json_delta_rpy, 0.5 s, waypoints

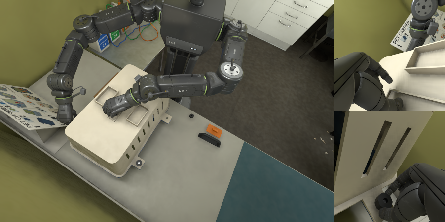R 637 -369 153, 5 15 -99, 97 22 8, 11, tips 9 23 104, 13 55 105, 6 38 52, -8 36 47, -18 35 43. L 585 -189 298, 17 -26 -95, -54 79 -31, 17, tips 13 -19 104, 13 -61 105, 5 -36 62, -8 -34 55, -18 -32 50. Base. Camera 823 26 903, -46 -1 -89, -27 96 12

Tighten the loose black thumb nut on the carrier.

{"right": {"position": {"x": 1.1, "y": -0.1, "z": 0.0}, "rotation": {"roll": 0.1, "pitch": 0.1, "yaw": -11.5}, "grip": 0.00, "thumb": {"thumb_x": 11.7, "thumb_y": 29.4, "thumb_z": -12.9}, "index": {"index_x": 4.9, "index_y": -27.6, "index_z": -12.5}, "middle": {"middle_x": 0.0, "middle_y": -0.7, "middle_z": 0.8}, "ring": {"ring_x": -0.1, "ring_y": 0.4, "ring_z": 0.2}, "little": {"little_x": 0.3, "little_y": 0.0, "little_z": 0.0}}, "left": {"position": {"x": 2.4, "y": -1.0, "z": -12.0}, "rotation": {"roll": -0.1, "pitch": -0.2, "yaw": 0.1}, "grip": 0.41, "thumb": {"thumb_x": -0.1, "thumb_y": 16.7, "thumb_z": 1.5}, "index": {"index_x": 0.0, "index_y": 0.6, "index_z": 0.0}, "middle": {"middle_x": 0.0, "middle_y": -0.2, "middle_z": -0.5}, "ring": {"ring_x": 0.0, "ring_y": 0.0, "ring_z": 0.1}, "little": {"little_x": 0.4, "little_y": -0.1, "little_z": -0.7}}}
